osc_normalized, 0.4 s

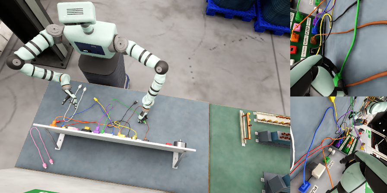R 488 -101 135, 93 -14 -34, 15 99 0, 61, tips 13 -11 103, 13 89 104, 5 36 62. L 483 459 -1, 32 38 -87, -76 65 0, 7, tips 13 -25 89, 15 -53 89, 5 -37 58. Base. Camera 761 433 1290, -36 0 -93, -15 99 6

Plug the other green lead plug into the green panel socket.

[0.000, 0.000, 0.000, 0.000, 0.000, 0.000, -0.52, 0.000, 0.000, 0.000, 0.000, 0.000, 0.000, 0.000, 0.000, 0.000, 0.000, 0.000, 0.000, 0.000, 0.000, 0.000, 1.00, 0.010, -0.043, -0.030, 0.014, 0.038, -0.028, 0.000, 0.000, -0.020, 0.000, 0.000, 0.000]
